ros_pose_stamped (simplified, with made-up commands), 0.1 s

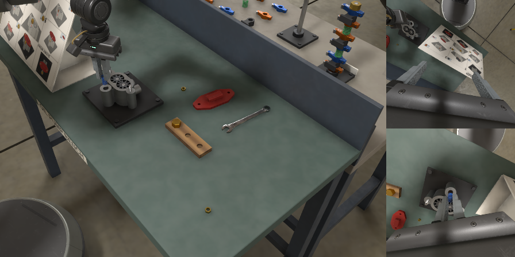R 371 -296 118, 0 0 -100, -25 97 0, 12. L 457 -8 447, 0 0 -100, 0 100 0, 110. Base. Camera -260 -934 803, 61 34 -72, 50 -86 2
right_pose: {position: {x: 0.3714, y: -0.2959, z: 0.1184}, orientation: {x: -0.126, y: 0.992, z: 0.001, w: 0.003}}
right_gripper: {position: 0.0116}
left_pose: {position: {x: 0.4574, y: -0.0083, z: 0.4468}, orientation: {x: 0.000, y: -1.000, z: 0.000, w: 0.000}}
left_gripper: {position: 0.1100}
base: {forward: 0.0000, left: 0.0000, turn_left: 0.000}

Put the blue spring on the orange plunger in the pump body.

right_pose: {position: {x: 0.3712, y: -0.2956, z: 0.1137}, orientation: {x: -0.126, y: 0.992, z: 0.001, w: 0.003}}
right_gripper: {position: 0.0083}
left_pose: {position: {x: 0.4572, y: -0.0082, z: 0.4468}, orientation: {x: 0.000, y: -1.000, z: 0.000, w: 0.000}}
base: {forward: -0.0001, left: 0.0000, turn_left: 0.000}
